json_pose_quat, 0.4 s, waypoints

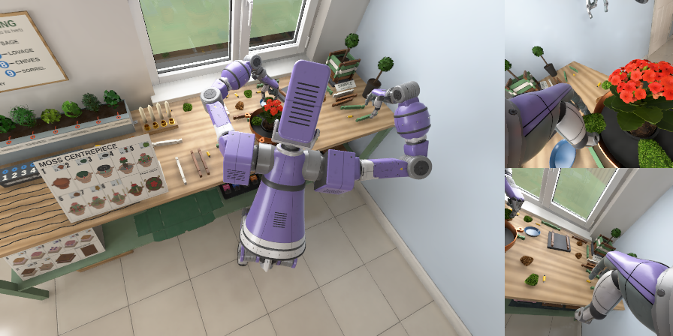R 422 -370 1132, 0 0 -100, 99 15 0, 43, tips 15 7 125, 15 86 125, 7 43 75, -10 40 66. L 559 79 978, -23 -5 -97, -21 98 0, 21, tips 15 -21 124, 15 -71 125, 6 -44 66, -10 -41 59. Base. Camera -502 152 1947, 54 -2 -84, 10 -99 9
{"right": {"position": [0.422, -0.370, 1.132], "rotation": [0.001, -0.651, -0.759, -0.001], "gripper": 0.043, "thumb": [0.015, 0.007, 0.125], "index": [0.015, 0.086, 0.125], "middle": [0.007, 0.043, 0.075], "ring": [-0.010, 0.040, 0.066]}, "left": {"position": [0.559, 0.079, 0.978], "rotation": [0.117, 0.103, -0.988, 0.011], "gripper": 0.021, "thumb": [0.015, -0.021, 0.124], "index": [0.015, -0.071, 0.125], "middle": [0.006, -0.044, 0.066], "ring": [-0.010, -0.041, 0.059]}, "base": [0.000, 0.000, 0.000]}

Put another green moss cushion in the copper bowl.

{"right": {"index": [0.015, 0.087, 0.125]}, "left": {"position": [0.536, 0.077, 0.947], "rotation": [0.122, 0.103, -0.987, 0.014], "gripper": 0.006, "thumb": [0.015, -0.026, 0.123], "index": [0.015, -0.067, 0.124]}}
